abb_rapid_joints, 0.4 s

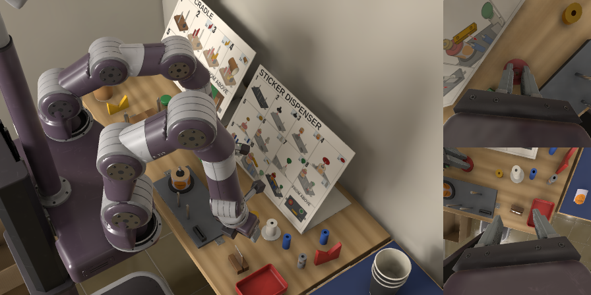R joints 30 3 43 127 105 17 21, 315 -263 197, 30 15 -94, 43 -90 -1, 64. L joints -21 58 26 88 119 12 24, 441 -1 20, 16 -25 -95, -86 -52 0, 20. Torso joints 806. Base. Camera -166 -949 1504, 34 55 -76, 85 -53 -1
T_ROB_R: MoveAbsJ [30.0,3.5,42.5,127.2,105.0,17.0,20.8], vmax, fine, tool0;
T_ROB_R: g_MoveTo 64.1;
T_ROB_L: MoveAbsJ [-21.0,57.5,26.3,87.9,118.8,11.9,24.0], vmax, fine, tool0;
T_ROB_L: g_MoveTo 20.2;
Set_torso [805.7];
Set_base [0.0,0.0,0.0];

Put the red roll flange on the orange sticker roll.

T_ROB_R: MoveAbsJ [30.0,3.4,42.6,127.2,105.0,17.0,20.7], vmax, fine, tool0;
T_ROB_L: MoveAbsJ [-21.0,56.5,25.8,89.4,118.2,11.8,24.7], vmax, fine, tool0;
T_ROB_L: g_MoveTo 0.0;
